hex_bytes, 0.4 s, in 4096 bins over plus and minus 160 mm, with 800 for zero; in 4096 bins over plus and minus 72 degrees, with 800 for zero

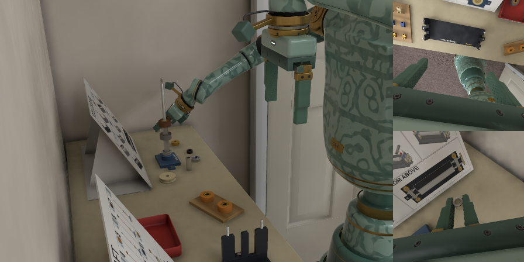R -164 592 1531, -74 65 15, 21 0 98, 17. L 139 252 731, -1 100 1, -24 -1 97, 110. Base. Camera 671, -2 37 93, 100 4 0

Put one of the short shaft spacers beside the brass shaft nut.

6698149748097FF7F8EA3800800800800800800000800800800
